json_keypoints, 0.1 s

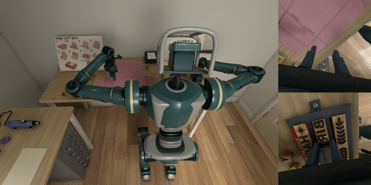R 349 -270 33, 1 1 -100, -100 0 -1, 25. L 340 361 142, 0 1 -100, -86 -50 0, 42. Base. Camera -450 190 801, 69 -2 -72, -3 -100 -1
{"right": {"points": [348.5, -271.3, 153.4, 371.7, -270.4, 33.5, 326.7, -270.5, 33.3]}, "left": {"points": [340.2, 360.6, 261.9, 312.8, 345.6, 141.9, 366.4, 376.8, 141.8]}, "base": [0.0, 0.0, 0.000]}

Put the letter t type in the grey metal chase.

{"right": {"points": [348.5, -271.5, 152.9, 368.8, -270.8, 33.0, 329.7, -270.9, 32.8]}, "left": {"points": [340.3, 360.6, 261.6, 312.9, 345.7, 141.6, 366.5, 376.8, 141.5]}, "base": [0.0, 0.2, 0.000]}
